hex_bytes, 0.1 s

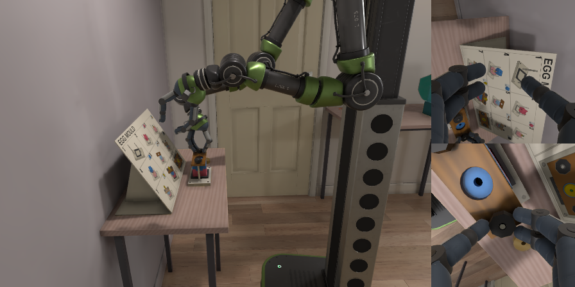R -88 449 1159, -1 100 0, -88 -1 47, 26, tips 0 -23 145, 12 19 146, -12 19 146. L -139 234 821, -55 83 5, -82 -55 16, 39, tips 0 29 146, 12 -27 147, -12 -27 147. Camera 1362, -1 35 94, 100 4 0

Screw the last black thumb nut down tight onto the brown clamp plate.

8018048037EC7F79D6F218008807DA8007987E68007987E6800800800800800800B09800800800800800800800800800
